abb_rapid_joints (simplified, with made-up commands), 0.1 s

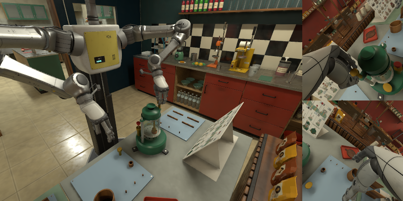R joints 83 80 -127 139 8 -55 114, 494 -286 273, 0 0 -100, 100 1 0, 104, tips 9 -10 133, 25 112 135, 6 113 135, -11 43 72. L joints 88 53 -115 134 21 -58 105, 523 78 286, 0 1 -100, -92 40 0, 19, tips 15 -31 134, 26 -67 135, 7 -66 135, -11 -46 60. Torso joints 889. Base. Camera 980 -506 700, -59 65 -48, 74 67 0
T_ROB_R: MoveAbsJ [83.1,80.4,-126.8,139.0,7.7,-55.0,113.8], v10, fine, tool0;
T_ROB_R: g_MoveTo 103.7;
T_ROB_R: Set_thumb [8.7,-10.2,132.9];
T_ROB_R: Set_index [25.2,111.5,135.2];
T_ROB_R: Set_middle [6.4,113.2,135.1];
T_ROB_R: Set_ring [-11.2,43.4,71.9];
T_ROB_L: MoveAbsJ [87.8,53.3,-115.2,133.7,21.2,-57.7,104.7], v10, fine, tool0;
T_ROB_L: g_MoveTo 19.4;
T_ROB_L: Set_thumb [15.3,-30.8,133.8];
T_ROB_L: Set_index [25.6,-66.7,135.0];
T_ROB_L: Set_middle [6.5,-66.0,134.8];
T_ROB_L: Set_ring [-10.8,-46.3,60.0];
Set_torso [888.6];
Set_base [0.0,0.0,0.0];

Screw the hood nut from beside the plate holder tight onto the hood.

T_ROB_R: MoveAbsJ [83.2,80.5,-126.8,139.0,7.8,-54.9,113.7], v10, fine, tool0;
T_ROB_R: Set_thumb [8.6,-10.5,133.4];
T_ROB_R: Set_index [25.4,112.7,135.1];
T_ROB_R: Set_middle [6.5,113.3,134.6];
T_ROB_R: Set_ring [-11.2,43.4,71.8];
T_ROB_L: MoveAbsJ [90.9,57.3,-120.3,128.4,17.9,-31.4,84.0], v300, fine, tool0;
T_ROB_L: g_MoveTo 4.4;
T_ROB_L: Set_thumb [12.4,-47.0,129.0];
T_ROB_L: Set_index [24.5,-59.9,133.0];
T_ROB_L: Set_middle [6.0,-55.7,130.3];
T_ROB_L: Set_ring [-10.8,-46.1,60.4];
